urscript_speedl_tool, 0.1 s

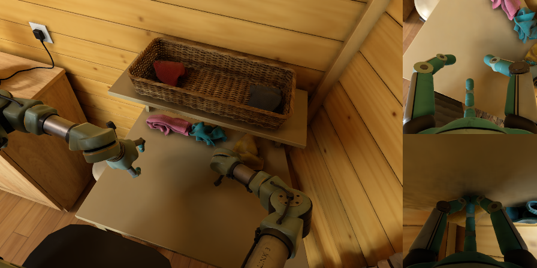R 208 856 512, 36 82 45, -42 -29 86, 0, tips 0 -8 148, 7 5 148, -5 4 148. L -175 685 417, 12 90 41, 58 -40 71, 60, tips 0 38 146, 33 -19 147, -33 -19 147. Base. Camera 874, 6 79 61, 100 -7 0

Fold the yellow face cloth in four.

speedl(in_tool([-0.002, 0.007, -0.043, 0.00, 0.00, 0.00]), a=5) # right
rq_move(152) # right
set_thumb([0.000, 0.000, 0.000]) # right
set_index([0.000, 0.000, 0.000]) # right
set_middle([0.000, 0.000, 0.000]) # right
speedl(in_tool([0.000, 0.000, 0.000, 0.00, 0.00, 0.00]), a=5) # left
rq_move(147) # left
set_thumb([0.000, 0.000, 0.000]) # left
set_index([0.000, 0.000, 0.000]) # left
set_middle([0.000, 0.000, 0.000]) # left
set_base([0.000, 0.000, 0.00])
